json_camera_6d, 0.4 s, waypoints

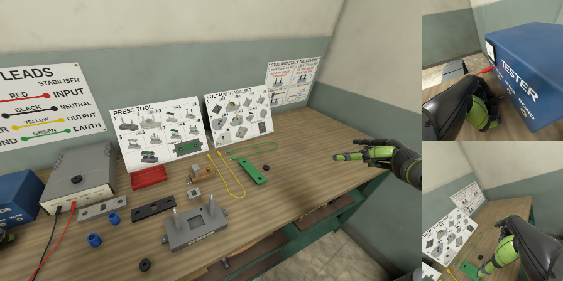R 372 23 455, -50 -2 87, 82 -34 47, 72, tips 15 -12 123, 15 106 124, 6 43 74, -10 40 66, -21 39 60. L -703 338 564, -15 44 89, 95 -18 26, 13, tips 18 -27 106, 17 -67 108, 6 -43 74, -10 -41 65, -22 -39 60. Base. Camera 603, 0 -81 -59
{"right": {"position": [0.372, 0.023, 0.455], "rotation": [-0.283, -0.942, -0.181, 0.819, -0.336, 0.465], "gripper": 0.072, "thumb": [0.015, -0.012, 0.123], "index": [0.015, 0.106, 0.124], "middle": [0.006, 0.043, 0.074], "ring": [-0.010, 0.040, 0.066], "little": [-0.021, 0.039, 0.060]}, "left": {"position": [-0.703, 0.338, 0.564], "rotation": [-0.276, -0.879, 0.388, 0.949, -0.185, 0.256], "gripper": 0.013, "thumb": [0.018, -0.027, 0.106], "index": [0.017, -0.067, 0.108], "middle": [0.006, -0.043, 0.074], "ring": [-0.010, -0.041, 0.065], "little": [-0.022, -0.039, 0.060]}, "base": [0.000, 0.000, 0.000]}

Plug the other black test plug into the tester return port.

{"right": {"position": [0.372, 0.023, 0.455], "rotation": [-0.285, -0.941, -0.181, 0.819, -0.337, 0.464], "gripper": 0.071, "thumb": [0.015, -0.012, 0.123], "index": [0.015, 0.106, 0.124], "middle": [0.006, 0.043, 0.075], "ring": [-0.010, 0.040, 0.066], "little": [-0.021, 0.039, 0.060]}, "left": {"position": [-0.703, 0.341, 0.565], "rotation": [-0.278, -0.877, 0.392, 0.949, -0.187, 0.255], "gripper": 0.005, "thumb": [0.018, -0.032, 0.106], "index": [0.017, -0.062, 0.108], "middle": [0.006, -0.043, 0.074], "ring": [-0.010, -0.041, 0.065], "little": [-0.021, -0.039, 0.059]}, "base": [0.000, 0.000, 0.000]}
